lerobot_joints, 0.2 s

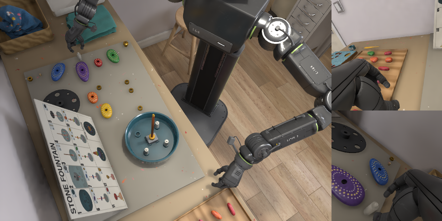R joints 73 105 -104 109 51 -29 60, 373 -537 82, 5 10 -99, 88 -47 0, 19, tips 13 17 104, 13 61 106, 5 36 62, -9 34 55, -18 33 50. L joints 63 73 -82 107 47 -34 76, 551 303 123, 18 -39 -90, -96 -26 -8, 15, tips 13 -20 104, 13 -59 105, 6 -37 62, -8 -33 55, -18 -33 50. Torso joints 740. Base. Camera 884 227 1068, -43 -21 -88, -55 83 7
{"right_j1.pos": 73.0, "right_j2.pos": 104.6, "right_j3.pos": -104.3, "right_j4.pos": 109.0, "right_j5.pos": 51.1, "right_j6.pos": -28.8, "right_j7.pos": 60.1, "right_grip.pos": 24, "right_thumb_x.pos": 13.0, "right_thumb_y.pos": 16.9, "right_thumb_z.pos": 104.3, "right_index_x.pos": 12.9, "right_index_y.pos": 61.3, "right_index_z.pos": 105.7, "right_middle_x.pos": 5.3, "right_middle_y.pos": 36.3, "right_middle_z.pos": 62.0, "right_ring_x.pos": -8.7, "right_ring_y.pos": 34.1, "right_ring_z.pos": 55.0, "right_little_x.pos": -18.3, "right_little_y.pos": 32.6, "right_little_z.pos": 50.0, "left_j1.pos": 63.4, "left_j2.pos": 73.1, "left_j3.pos": -82.3, "left_j4.pos": 106.8, "left_j5.pos": 46.9, "left_j6.pos": -33.7, "left_j7.pos": 76.5, "left_grip.pos": 19, "left_thumb_x.pos": 13.0, "left_thumb_y.pos": -19.9, "left_thumb_z.pos": 104.3, "left_index_x.pos": 12.5, "left_index_y.pos": -59.0, "left_index_z.pos": 105.4, "left_middle_x.pos": 5.5, "left_middle_y.pos": -36.8, "left_middle_z.pos": 61.9, "left_ring_x.pos": -8.4, "left_ring_y.pos": -33.5, "left_ring_z.pos": 55.3, "left_little_x.pos": -18.1, "left_little_y.pos": -32.9, "left_little_z.pos": 50.2, "t1.pos": 739.7, "forward.pos": 0.0, "left.pos": 0.0, "turn_left.pos": 0.0}

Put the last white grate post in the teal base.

{"right_j1.pos": 73.0, "right_j2.pos": 104.5, "right_j3.pos": -104.4, "right_j4.pos": 108.9, "right_j5.pos": 50.8, "right_j6.pos": -28.7, "right_j7.pos": 60.4, "right_grip.pos": 24, "right_thumb_x.pos": 13.1, "right_thumb_y.pos": 17.2, "right_thumb_z.pos": 104.3, "right_index_x.pos": 12.8, "right_index_y.pos": 60.8, "right_index_z.pos": 105.7, "right_middle_x.pos": 5.3, "right_middle_y.pos": 36.3, "right_middle_z.pos": 62.1, "right_ring_x.pos": -8.7, "right_ring_y.pos": 34.2, "right_ring_z.pos": 55.0, "right_little_x.pos": -18.1, "right_little_y.pos": 32.7, "right_little_z.pos": 50.0, "left_j1.pos": 63.4, "left_j2.pos": 73.1, "left_j3.pos": -82.3, "left_j4.pos": 106.8, "left_j5.pos": 46.9, "left_j6.pos": -33.7, "left_j7.pos": 76.5, "left_grip.pos": 19, "left_thumb_x.pos": 13.1, "left_thumb_y.pos": -19.9, "left_thumb_z.pos": 104.3, "left_index_x.pos": 12.4, "left_index_y.pos": -58.9, "left_index_z.pos": 105.4, "left_middle_x.pos": 5.5, "left_middle_y.pos": -36.6, "left_middle_z.pos": 61.8, "left_ring_x.pos": -8.4, "left_ring_y.pos": -33.4, "left_ring_z.pos": 54.7, "left_little_x.pos": -18.1, "left_little_y.pos": -32.9, "left_little_z.pos": 49.7, "t1.pos": 739.7, "forward.pos": 0.0, "left.pos": 0.0, "turn_left.pos": 0.0}
